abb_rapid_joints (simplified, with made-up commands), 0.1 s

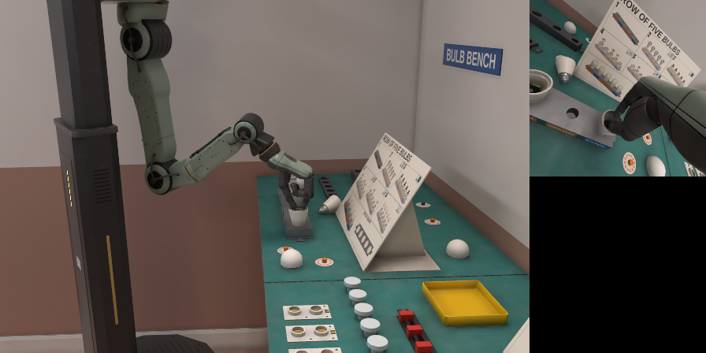R joints 58 -1 127 14 -88 -17, 373 -346 96, 4 -3 -100, 80 -60 5, 0, tips 20 42 148, 21 71 150, 8 52 87, -13 49 78. Torso joints 640. Base. Camera -460 -1529 593, 50 82 -28, 85 -53 -2
MoveAbsJ [58.2,-0.8,127.0,13.5,-88.3,-17.2], v10, fine, tool0;
g_MoveTo 0.4;
Set_thumb [19.5,42.3,148.2];
Set_index [21.4,71.0,150.2];
Set_middle [8.1,52.4,87.2];
Set_ring [-13.4,48.5,77.6];
Set_torso [640.3];
Set_base [0.0,0.0,0.0];

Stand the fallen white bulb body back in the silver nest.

MoveAbsJ [58.2,-0.8,127.0,13.6,-88.2,-17.2], v10, fine, tool0;
Set_thumb [19.5,41.1,148.4];
Set_index [21.3,72.0,150.3];
Set_middle [8.1,52.5,90.1];
Set_ring [-13.4,48.6,79.4];
